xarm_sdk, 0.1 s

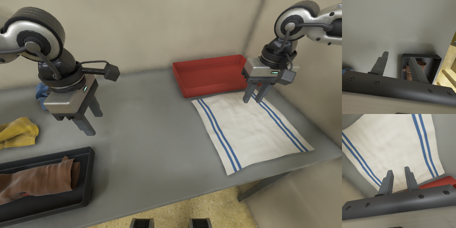R 451 -252 112, 0 0 -100, 0 100 0, 28. L 351 198 122, 0 0 -100, -100 -2 0, 50. Base. Head 0 49. Camera 118 0 417, 66 0 -75, 0 -100 0
right.set_servo_cartesian([450.9, -251.9, 111.6, -180.0, 0.2, -179.9])
right.set_gripper_position(214)
left.set_servo_cartesian([351.4, 197.9, 122.2, -180.0, 0.2, -88.9])
left.set_gripper_position(390)
base.move(0.0, 0.0, 0.0)
head.move(-0.1, 48.7)

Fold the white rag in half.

right.set_servo_cartesian([451.4, -251.2, 111.6, -179.9, 0.1, -179.9])
left.set_servo_cartesian([351.3, 198.6, 122.1, -179.9, 0.1, -88.9])
base.move(0.0, 0.0, -2.2)
head.move(-0.1, 48.9)
